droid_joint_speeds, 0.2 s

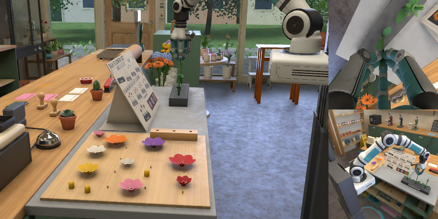R joints 31 42 79 0 59 -25, 603 -325 216, 0 0 -100, 99 -10 0, 9, tips 0 -12 147, 12 -4 148, 7 10 147, -7 10 147, -12 -4 147. Torso joints 822. Base. Camera 199 1474 484, 25 -92 -29, -96 -26 1

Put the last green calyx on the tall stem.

[-0.01, 0.05, 0.02, 0.00, -0.07, 0.01, 1.00, 0.000, 0.000, 0.000, 0.000, 0.000, 0.000, 0.000, 0.000, 0.000, 0.000, 0.000, 0.000, 0.000, 0.000, 0.000, 0.000, 0.000, 0.000, 0.00]
